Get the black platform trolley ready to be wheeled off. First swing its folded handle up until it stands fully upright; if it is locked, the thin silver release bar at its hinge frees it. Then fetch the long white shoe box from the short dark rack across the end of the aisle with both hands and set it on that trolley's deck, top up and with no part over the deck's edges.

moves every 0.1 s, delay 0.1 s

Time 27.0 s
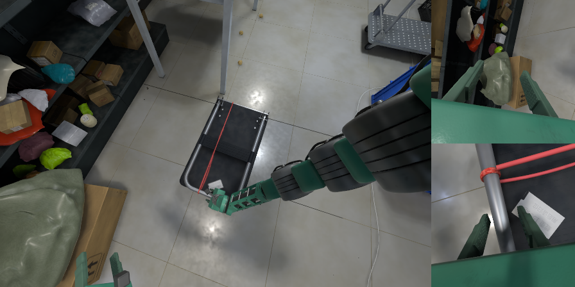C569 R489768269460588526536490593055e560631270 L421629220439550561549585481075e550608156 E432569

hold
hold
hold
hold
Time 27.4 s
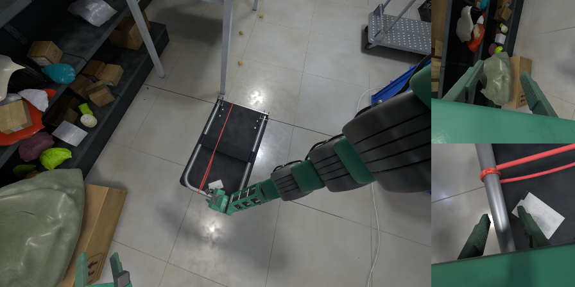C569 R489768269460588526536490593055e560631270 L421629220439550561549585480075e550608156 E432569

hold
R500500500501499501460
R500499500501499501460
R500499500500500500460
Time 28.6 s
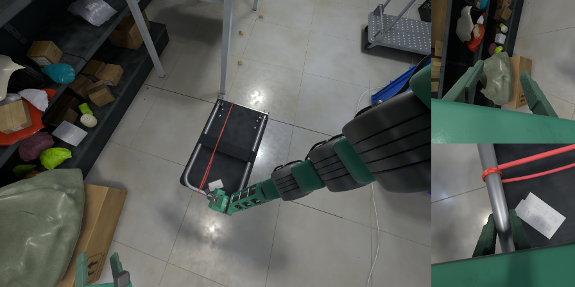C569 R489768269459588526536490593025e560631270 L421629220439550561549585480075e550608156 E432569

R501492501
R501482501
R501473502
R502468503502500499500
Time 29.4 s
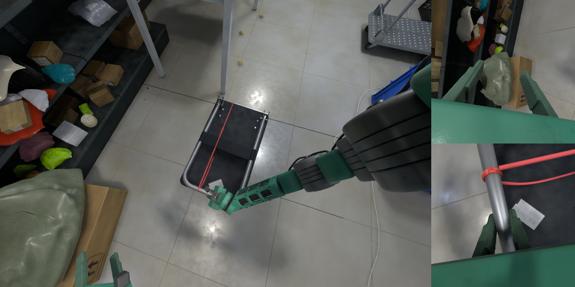C569 R490748270460589524536492593025e578626276 L421629220439550561549585480075e551608156 E432569

R504444510504500500500
R505444512
R506445514505500499500
R506445515e525485504
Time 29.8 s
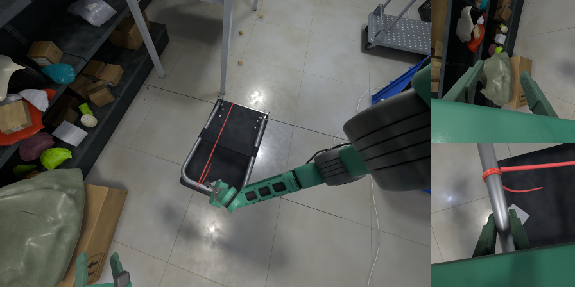C569 R491726273460588524536491593025e592619280 L421629220439550561549585480075e551608156 E432569

R507446517e528492502 Le500500500
R507446518e530493499
R508447520e527496496 Le500500500
R508448522504500500500e525497493 Le500499500
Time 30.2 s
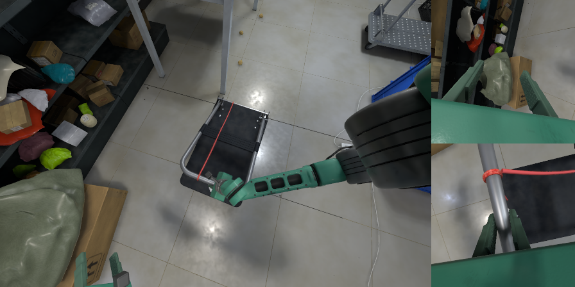C569 R494703280461589525536490593025e605613280 L421628220439550561549585480075e551608156 E432569

R509448523e522497489 Le500498500
R509449525e520495486
R510450527504500500500e516498480 Le500501500
R510450529e512500476 Le500499500
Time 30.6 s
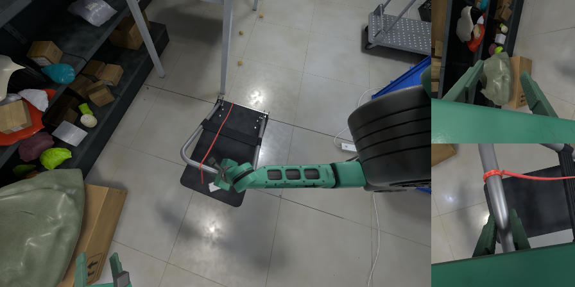C569 R498682290461589525536489593025e615611273 L421628220439550561549585480075e550607156 E432569

R511451531505500500500e507501473 Le501498500
R511452532e501501470
R512454533e494501468
R513454536
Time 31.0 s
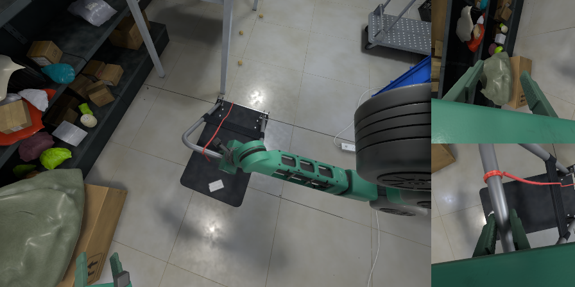C569 R503664302461589526536488593025e618611260 L421628220439550561549585480075e551607156 E432569

R513455537
R514456538505500500500
R514457539
R515459540
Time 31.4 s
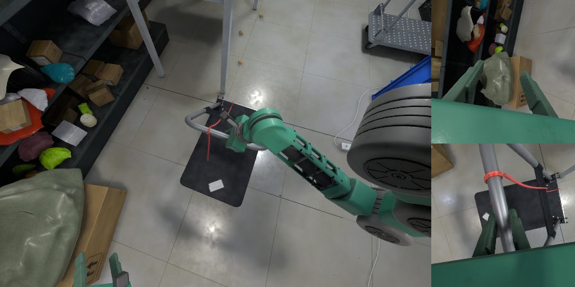C569 R508646317462588527536487593025e608612246 L421628220439550561549585480075e550608156 E432569

R515460542
R516462543504500500500
R516464544
R517465545
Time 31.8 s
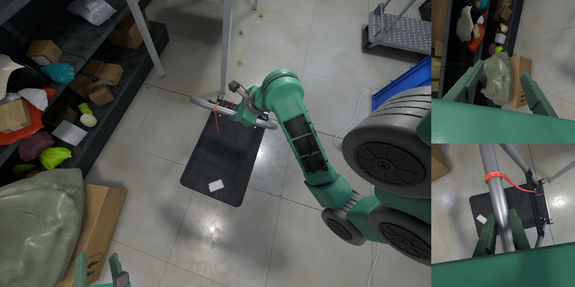C569 R515631333462588527536487593025e589617245 L421628220439550561549585480075e550608156 E432569

R517466547505500500500
R518467548
R518470549
R518471549
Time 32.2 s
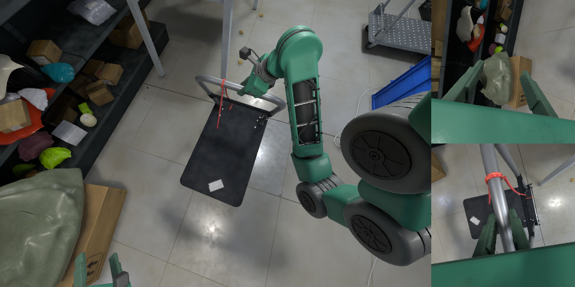C569 R522620352462588528536486592025e574618259 L421628220439550561549585480075e550608156 E432569

R518474549502500501500e485491549
R518475549498500502500
R519477549495500504500
R519479549493500504500
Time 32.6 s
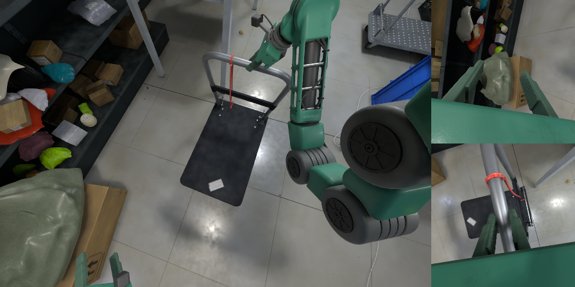C569 R529612371460588523536492593024e567614280 L421629220439550561549585480075e550608156 E432569

R518481548492500505500
R518483545492500505500
R517485543491501505500
R516486541491501505500
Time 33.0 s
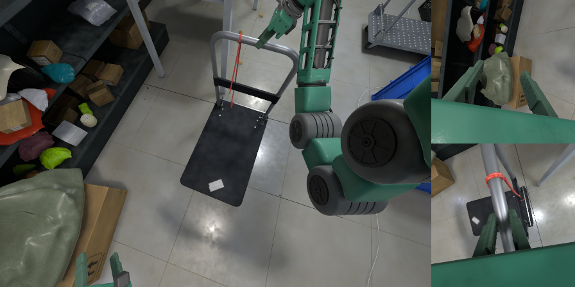C569 R537607391455589512536506593024e567601300 L421629220439550561549585480075e551608156 E432569

R515488538491501505500
R514489536491501505500
R514491535491500505500
R513492534491500505500
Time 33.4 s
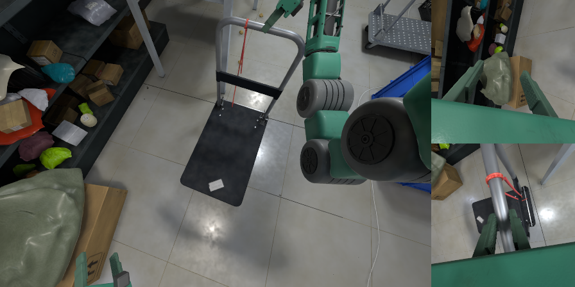C569 R543605406451587501535519592024e570589318 L421629220439550561549585480075e551608156 E432569

R512494531492500504500e508460534 Le500501500
R510495528492500504500e508464533
R510497527493500504500
R510498527493501503500
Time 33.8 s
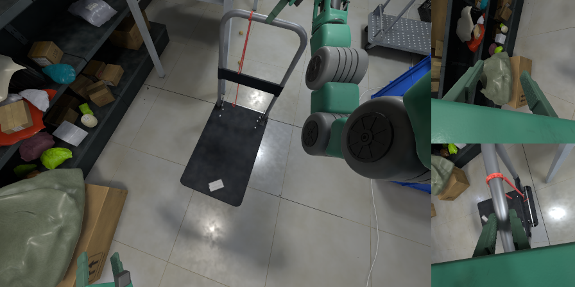C569 R548605418447584492534530589024e573577331 L421630220439550561549585480075e550609156 E432569

R508499524493500503500
R506500519493500503500e506478528
R504501515493500503500e505483526 Le500498500
R504502513494500503500e505485522
